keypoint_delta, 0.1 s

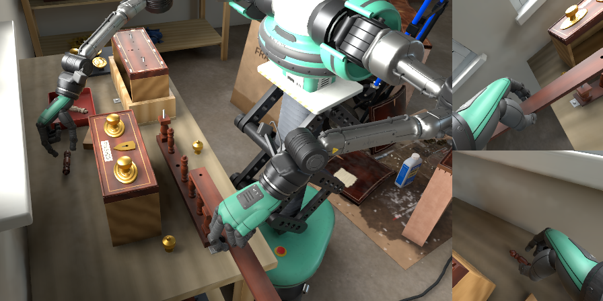R -384 724 821, 28 88 -38, -85 4 -52, 17, tips 15 24 124, 16 69 125, 6 44 74, -10 40 66, -21 39 59. L 50 619 474, 0 100 -2, 92 1 39, 29, tips 15 -24 124, 23 -68 125, 6 -67 125, -10 -43 56, -22 -42 51. Camera 773, 4 65 76, 100 -6 0

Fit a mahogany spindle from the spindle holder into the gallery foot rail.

R505499496497503503485504506t500500500i500500500m500500500r500500500l500500500 L500500500487499494515499506t501479495i499508498m500511496r500500500l500500500
